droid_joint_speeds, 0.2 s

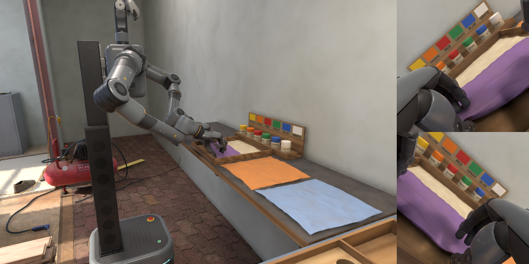R joints -38 60 -17 117 -37 -23 90, 402 -351 836, 32 -3 -95, 95 -2 32, 22, tips 17 28 123, 25 66 125, 6 67 124, -13 40 67. L joints 70 5 -113 92 8 -83 125, 432 -178 834, 32 -4 -95, -93 16 -33, 22, tips 17 -27 124, 25 -66 125, 6 -67 125, -13 -40 67. Torso joints 711. Base. Camera -104 -1340 1218, 37 90 -25, 92 -39 -1

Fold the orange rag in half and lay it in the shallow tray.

[-0.13, 0.26, 0.11, 0.19, 0.22, -0.02, 0.01, 0.58, 0.000, -0.061, 0.000, 0.004, 0.056, 0.000, 0.000, 0.053, -0.001, 0.000, 0.000, 0.000, 0.11, 0.05, 0.10, 0.20, 0.20, -0.10, -0.06, 0.58, 0.000, 0.061, 0.000, 0.006, -0.055, 0.002, 0.000, -0.055, 0.002, 0.000, 0.000, 0.000, 0.002, 0.000, 0.000, 0.00]
